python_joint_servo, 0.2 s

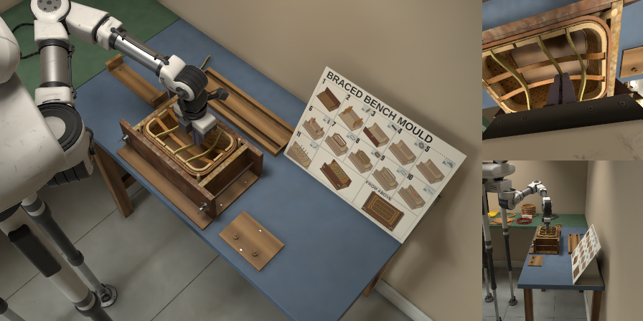R joints -72 105 95 137 -97 -76 -76, 568 19 148, 0 -1 -100, 20 -98 1, 3. Torso joints 684. Base. Camera 219 -701 1264, 30 45 -84, 82 -57 -1
arm.servo_j([-1.249, 1.831, 1.653, 2.392, -1.696, -1.321, -1.318])
arm.gripper.move(0.003)
torso.move(0.684)
base.move(0.000, 0.000, 0.000)

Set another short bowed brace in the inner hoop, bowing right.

arm.servo_j([-1.245, 1.825, 1.667, 2.393, -1.680, -1.316, -1.323])
arm.gripper.move(0.000)
